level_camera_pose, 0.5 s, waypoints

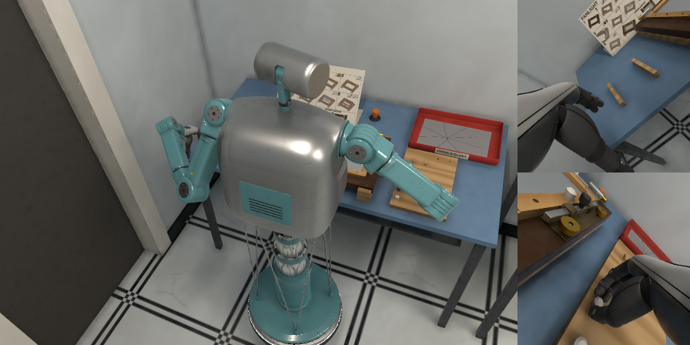R 467 1363 1188, 1 100 0, 42 0 91, 17, tips 16 31 125, 24 64 126, 6 63 125. L -391 1205 1344, 0 100 0, -41 0 -91, 96, tips 15 12 123, 21 -106 124, 4 -106 125. Base. Camera 1401, -7 72 69, 100 9 0
R617841547501600500542500591017t500500500i500500500m500500500 L402801586500600500459500409096t500500500i500500500m500500500 B500500500

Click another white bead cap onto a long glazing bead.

R617841547501600499542500591000t500507498i500494499m500495499
